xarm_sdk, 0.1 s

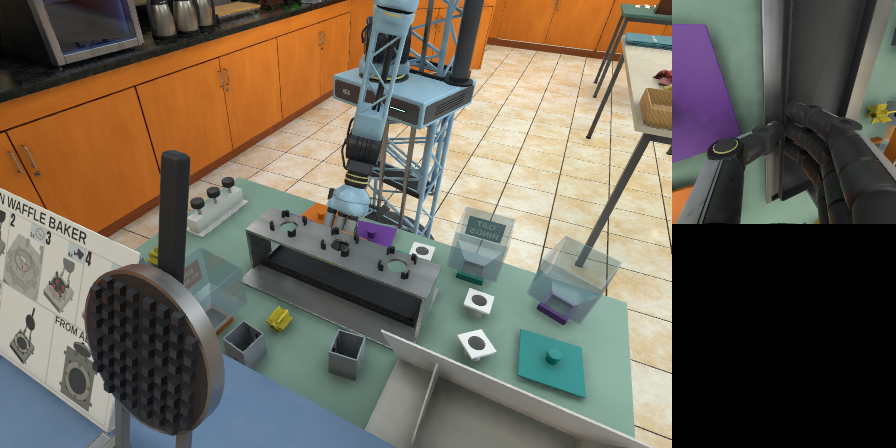R 534 261 36, 42 11 -90, 87 24 43, 0, tips 0 -11 174, 30 10 178, 0 10 178, -30 11 178. Camera 1123 800 732, -58 -54 -61, -69 72 2
arm.set_servo_cartesian([534.4, 261.2, 35.6, 154.5, 0.1, 105.1])
arm.set_gripper_position(0)
arm.move_thumb(0.0, -11.2, 174.1)
arm.move_index(30.3, 10.3, 178.0)
arm.move_middle(0.0, 10.4, 178.1)
arm.move_ring(-30.3, 10.8, 178.1)

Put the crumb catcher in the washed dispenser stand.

arm.set_servo_cartesian([536.2, 262.3, 37.3, 154.1, 0.2, 105.1])
arm.move_thumb(0.0, -11.8, 174.0)
arm.move_index(30.3, 11.1, 177.8)
arm.move_middle(0.0, 11.2, 177.9)
arm.move_ring(-30.3, 11.6, 177.7)
